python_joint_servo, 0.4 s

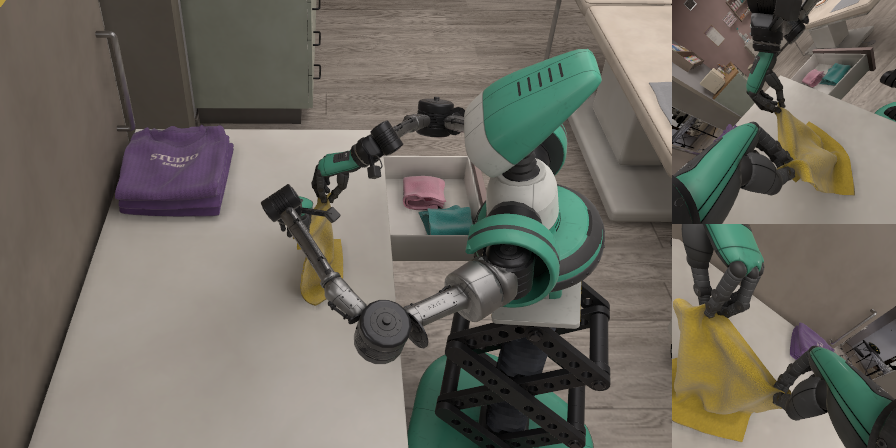R joints 80 38 -60 125 40 -93 61, 508 -43 966, 17 3 -98, 97 17 18, 1, tips 15 36 125, 21 51 126, 9 53 127, -13 47 121, -28 49 110. L joints 95 51 -68 95 113 -76 -44, 520 124 984, 4 -5 -100, -4 100 -5, 1, tips 16 -38 124, 21 -53 126, 4 -56 125, -13 -47 122, -28 -49 109. Torso joints 183. Base. Camera 134 1310 2139, 19 -72 -67, -97 -26 1
right.servo_j([1.392, 0.655, -1.052, 2.179, 0.701, -1.617, 1.070])
right.gripper.move(0.001)
right.move_thumb(0.015, 0.036, 0.125)
right.move_index(0.021, 0.051, 0.126)
right.move_middle(0.009, 0.053, 0.127)
right.move_ring(-0.013, 0.047, 0.121)
right.move_little(-0.028, 0.049, 0.110)
left.servo_j([1.654, 0.891, -1.188, 1.662, 1.976, -1.335, -0.776])
left.gripper.move(0.001)
left.move_thumb(0.016, -0.038, 0.124)
left.move_index(0.021, -0.053, 0.126)
left.move_middle(0.004, -0.056, 0.125)
left.move_ring(-0.013, -0.047, 0.122)
left.move_little(-0.028, -0.049, 0.109)
torso.move(0.183)
base.move(0.000, 0.000, 0.000)

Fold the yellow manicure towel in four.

right.servo_j([1.347, 0.641, -1.089, 2.062, 0.646, -1.506, 1.021])
right.gripper.move(0.000)
right.move_thumb(0.021, 0.078, 0.101)
right.move_index(0.018, 0.028, 0.113)
right.move_middle(0.005, 0.038, 0.119)
left.servo_j([1.596, 0.819, -1.205, 1.529, 1.921, -1.289, -0.895])
left.gripper.move(0.000)
left.move_thumb(0.021, -0.078, 0.101)
left.move_index(0.018, -0.026, 0.113)
left.move_middle(0.005, -0.046, 0.120)
left.move_ring(-0.013, -0.048, 0.122)
